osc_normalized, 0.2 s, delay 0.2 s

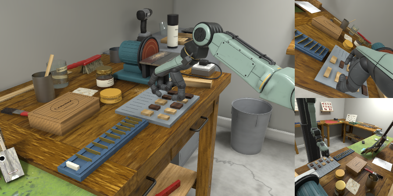R 595 -108 64, 1 1 -100, 100 -5 1, 24, tips 22 26 128, 22 87 131, 7 53 89, -13 48 80. Base. Camera 151 649 463, 52 -75 -41, -83 -56 -2

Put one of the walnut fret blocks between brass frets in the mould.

[-0.010, -0.120, -0.074, -0.004, 0.005, 0.038, 0.58, 0.000, 0.000, 0.000, 0.000, 0.000, 0.000, 0.000, 0.000, 0.000, 0.000, 0.000, 0.000, 0.000, 0.000, 0.000]
